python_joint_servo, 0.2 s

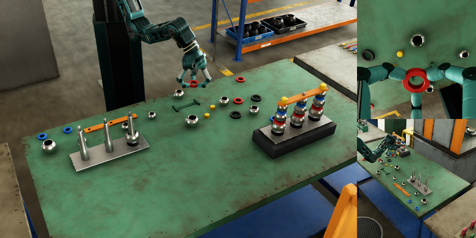R joints -32 26 91 12 -79 162, 491 283 991, 1 0 -100, -62 -78 0, 36, tips 0 -27 136, 23 13 135, -23 13 135. Torso joints 788. Base. Camera 1724 20 1806, -78 13 -62, 16 99 0
arm.servo_j([-0.557, 0.459, 1.590, 0.218, -1.382, 2.832])
arm.gripper.move(0.036)
arm.move_thumb(0.000, -0.027, 0.136)
arm.move_index(0.023, 0.013, 0.135)
arm.move_middle(-0.023, 0.013, 0.135)
torso.move(0.788)
base.move(0.000, 0.000, 0.000)

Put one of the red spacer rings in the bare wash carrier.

arm.servo_j([-0.452, 0.489, 1.586, 0.215, -1.415, 2.838])
arm.gripper.move(0.022)
arm.move_thumb(0.000, -0.015, 0.130)
arm.move_index(0.005, 0.001, 0.123)
arm.move_middle(-0.005, 0.001, 0.123)
